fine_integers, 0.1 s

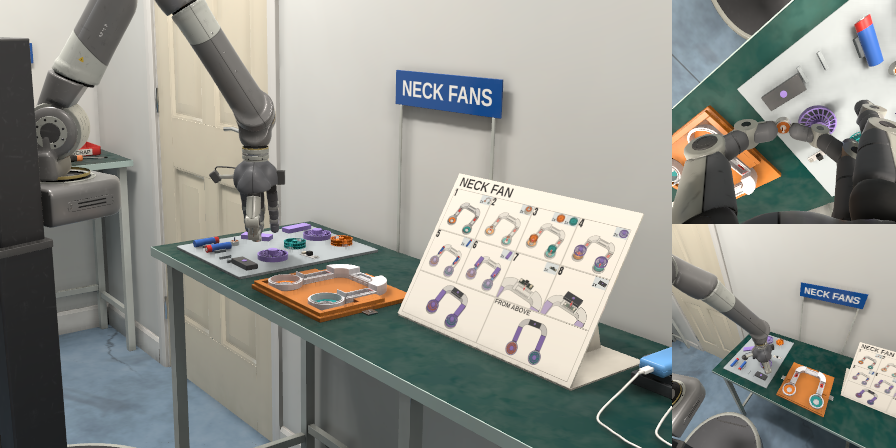R 365 -290 878, 0 0 -100, 79 61 0, 14, tips 0 -20 158, 30 100 174, 0 17 161, -30 100 174. Camera -985 -1645 1378, 75 62 -24, 64 -77 1
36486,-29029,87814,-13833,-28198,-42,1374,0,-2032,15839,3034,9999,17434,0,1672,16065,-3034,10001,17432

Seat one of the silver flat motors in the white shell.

34006,-34397,87811,-10662,-29535,17,0,0,-1054,15308,3034,9863,17492,0,182,15292,-3034,9866,17490
